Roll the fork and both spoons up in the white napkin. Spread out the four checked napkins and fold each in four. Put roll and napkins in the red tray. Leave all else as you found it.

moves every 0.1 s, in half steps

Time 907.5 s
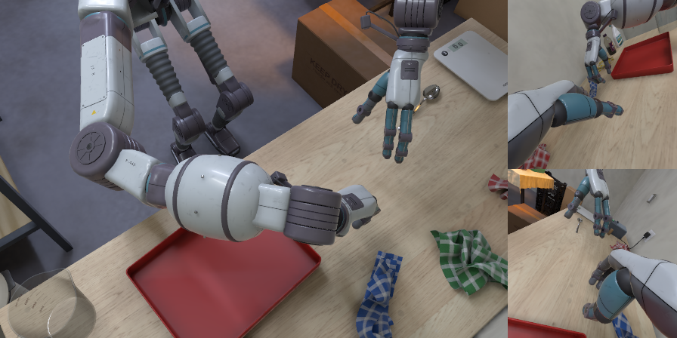C561 R542715337500600500586500551044t521526653i530590654m506590654e425692363 L571705394499599486507514599088t576465649i531359648m506356652e610648537

Lt435565512i498516507m500521505
Lt464530499m500509501
Lt491515496
Lt494506498i500502501m500502500
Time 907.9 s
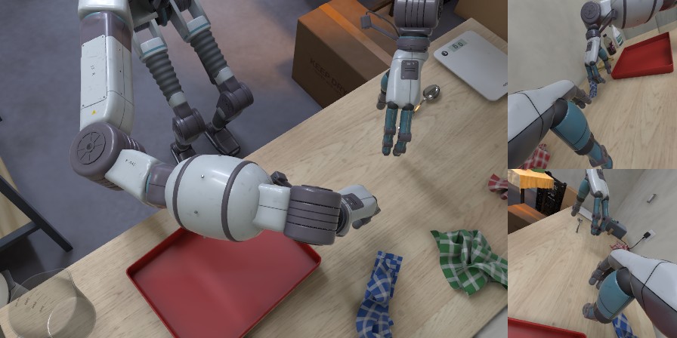C561 R542715337500600500586500551044t521526653i530590654m506590654e425692363 L572705394499599486507514599119t526512653i530370653m506370654e610648537

Lt495503499
hold
hold
hold
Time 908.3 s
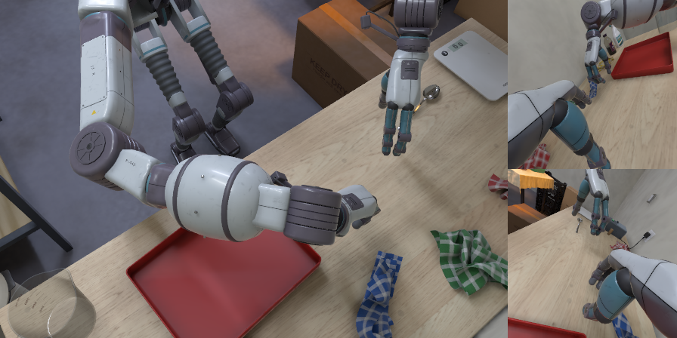C561 R542715337500600500586500551044t521526653i530590654m506590654e425692363 L572705394499599486507514599119t522514652i530370654m506370654e610648537

hold
hold
hold
hold
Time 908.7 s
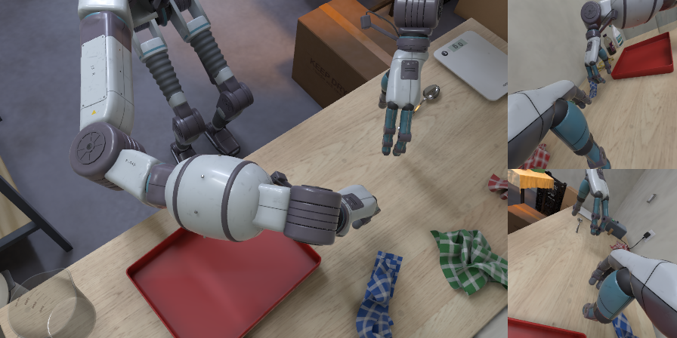C561 R542715337500600500586500551044t521526653i530590654m506590654e425692363 L572705394499599486507514599119t522514652i530370654m506370654e610648537

hold
hold
hold
hold
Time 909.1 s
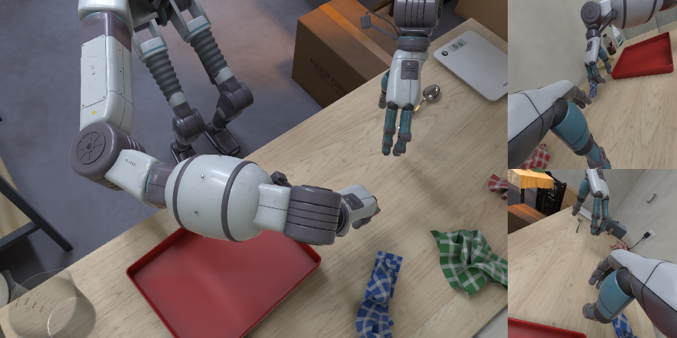C561 R542715337500600500586500551044t521526653i530590654m506590654e425692363 L572705394499599486507514599119t522514652i530370654m506370654e610648537

hold
hold
hold
hold
